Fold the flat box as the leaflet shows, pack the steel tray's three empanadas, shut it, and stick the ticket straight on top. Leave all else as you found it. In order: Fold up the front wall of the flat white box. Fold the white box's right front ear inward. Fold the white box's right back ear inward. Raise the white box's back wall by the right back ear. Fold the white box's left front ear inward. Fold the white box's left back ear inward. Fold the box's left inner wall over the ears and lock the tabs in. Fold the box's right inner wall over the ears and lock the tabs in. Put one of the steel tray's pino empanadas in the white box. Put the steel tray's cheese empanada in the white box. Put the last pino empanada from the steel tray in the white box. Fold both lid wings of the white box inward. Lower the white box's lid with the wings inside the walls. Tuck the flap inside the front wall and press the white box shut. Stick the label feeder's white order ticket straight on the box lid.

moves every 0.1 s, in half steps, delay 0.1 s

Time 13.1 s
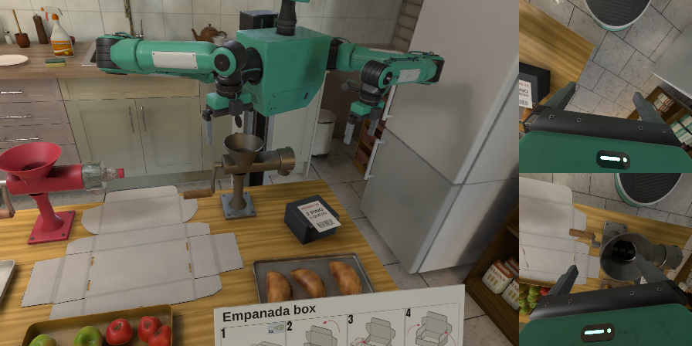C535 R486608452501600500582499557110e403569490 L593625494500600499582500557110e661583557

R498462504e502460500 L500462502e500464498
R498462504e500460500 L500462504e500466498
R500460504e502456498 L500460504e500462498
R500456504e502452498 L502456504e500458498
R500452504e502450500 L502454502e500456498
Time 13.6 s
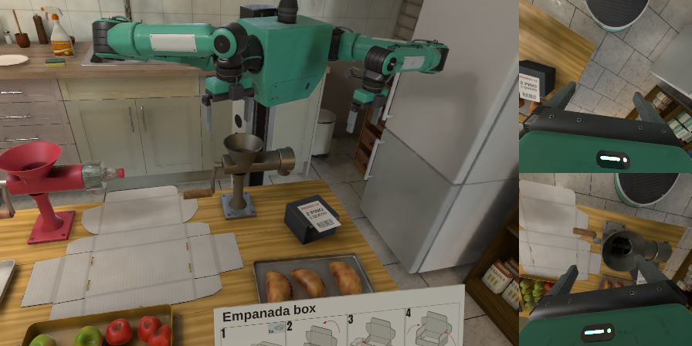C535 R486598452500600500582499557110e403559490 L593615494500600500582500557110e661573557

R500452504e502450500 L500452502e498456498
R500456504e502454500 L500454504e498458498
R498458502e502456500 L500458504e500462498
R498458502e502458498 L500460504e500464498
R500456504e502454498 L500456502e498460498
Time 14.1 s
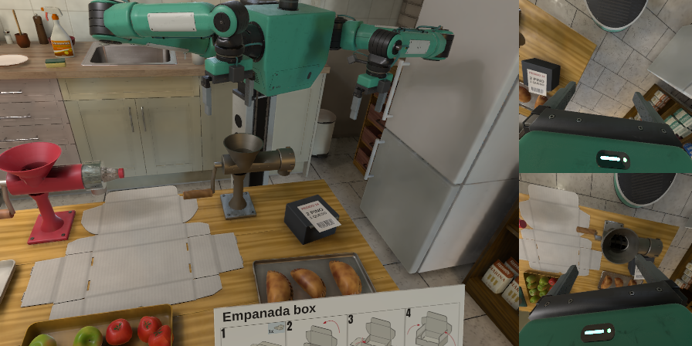C535 R486587452501600500582499557110e403548491 L593603494500600499582500557110e661561557

R500458504e502454498 L500458502e498458498
R500456504e502452500 L500456504e500458498
R500454504e502452500 L500456504e500458498
R500454504e502452500 L500454504e498458498
R500458504e502456500 L500458504e500462498
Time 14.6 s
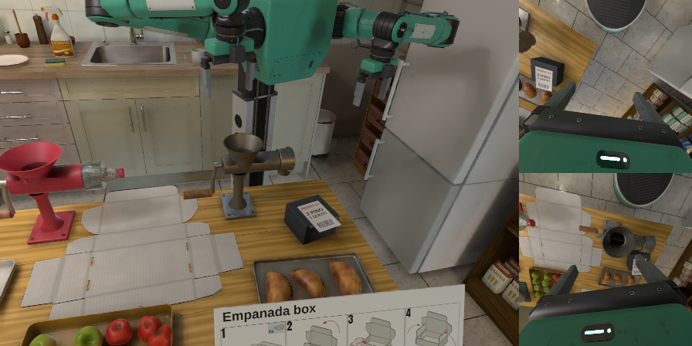C535 R486575452501600500582499557110e403536490 L593592494500600499582500557110e661550557

R498462504e502460500 L500464504e500466498
R498462504e502460500 L500464502e500466498
R500460504e502458498 L500462502e498464498
R500460504e502456498 L500458504e500462498
R500456504e502452498 L500456504e500458498
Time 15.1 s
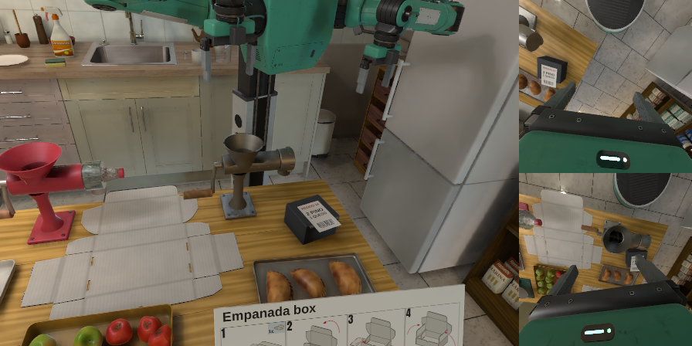C535 R486565452501600500582499557110e403526490 L593582494500600500582500557110e661540557

R500452504e502450500 L500454504e500456498
R498456504e502454500 L500456504e498460498
R498464504e502460498 L500464504e500464498
R500472504e502466496 L500474504e500470498
R500482504e502476498 L500482504e500480498
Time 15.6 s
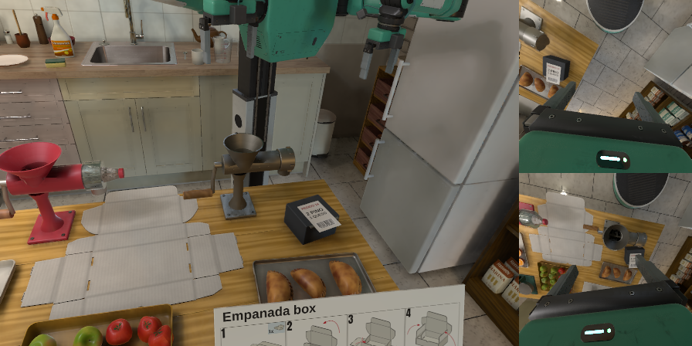C535 R486555452501600500582499557110e403516490 L593572494500600499582500557110e661529557

hold
hold
hold
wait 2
L498508504500502500500
L493534507502510496500
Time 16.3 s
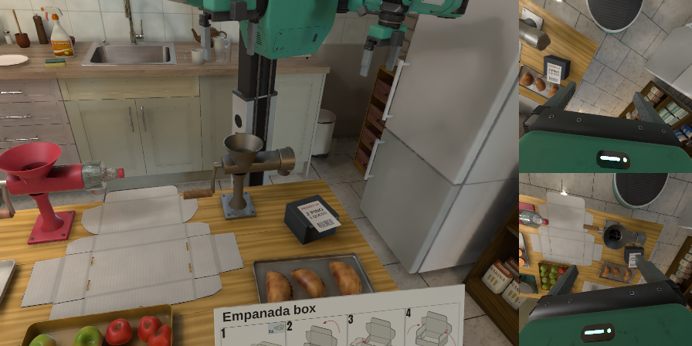C535 R486554452501600500582499557110e403513490 L593570494500600500582500557110e662526557

L481574514505520491500
L466616526507532489500
L452648541509544489500
L438670561511556489500
L422680582511566489500e450608465
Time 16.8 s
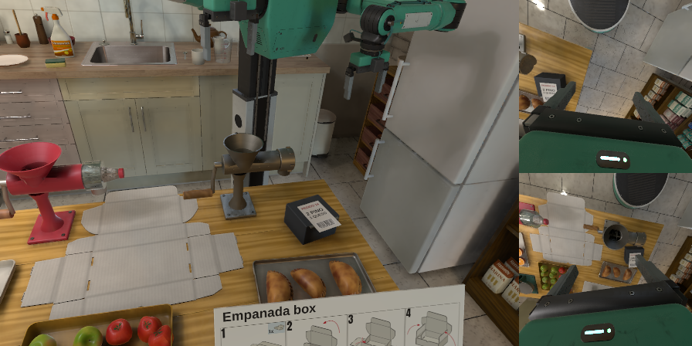C535 R486554451500600500582499557110e403513490 L586594498508600504592491537110e657538552

L408680606509574493500e443618472
L396668625508580499500e436622480
L387650640507584505500e430618487
L382624649507582511500e427612495
R500496504 L386594648506576516500e428598501
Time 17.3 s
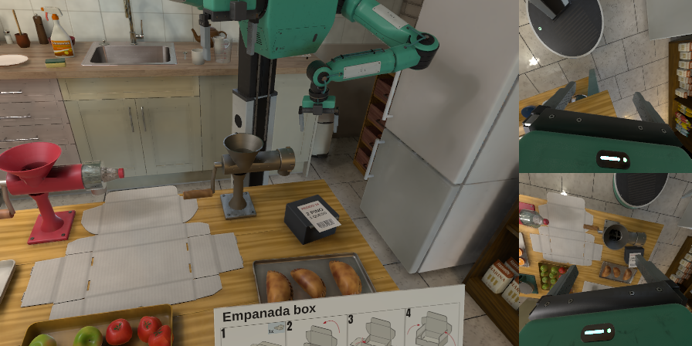C535 R486554452500600500582499557110e403513490 L561640526516599503594486469110e642568545

L397568639504568518500e432584507
L412546623502558518500e443570510
L432526599500546516500e455554511
L455514569499530512500e469534509
L478506536501516506500e484516506
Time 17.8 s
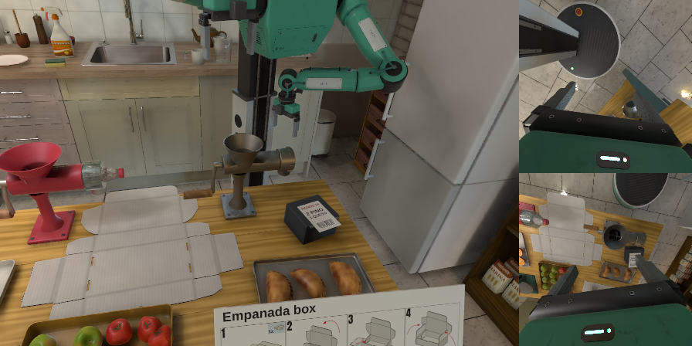C535 R486553452500600500582499557110e403512490 L535658560503600500562498421110e625590546

L491500513
hold
hold
hold
hold
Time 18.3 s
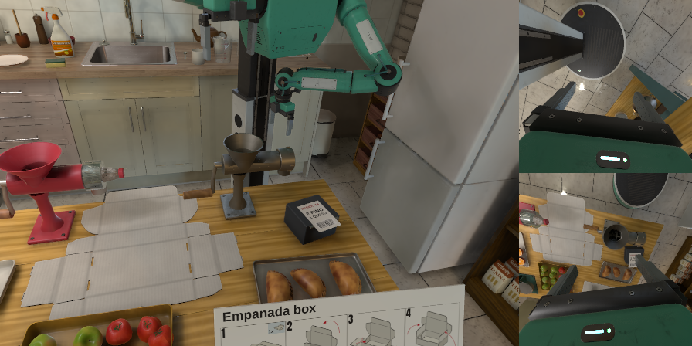C535 R486554451501600500582499557110e403512490 L532659564500600500556500417110e622592547

hold
L502498504
hold
hold
L500498504
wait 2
R500504504e500508500 L500506502e502506500
R500518504e500520500 L500520502e502520500
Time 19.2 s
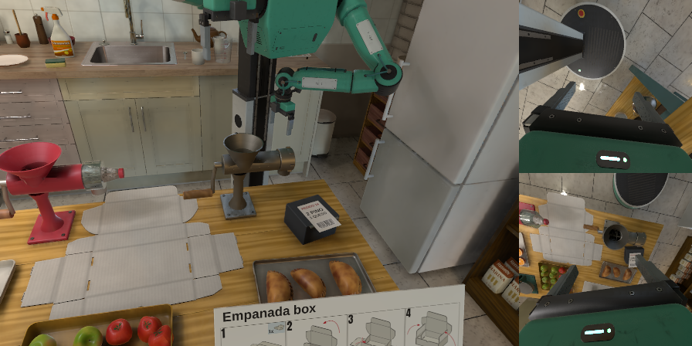C535 R486553452501600500582499557110e403512490 L532659565500600500556500417110e623592547

R500534504e500536500 L500536502e502534500
R500546504e500546498 L500546502e500542500
R500550504e500550498 L500550504e500544502
R500542504e500542500 L500544504e500540500
R500536504e500540500 L500540502e502538500
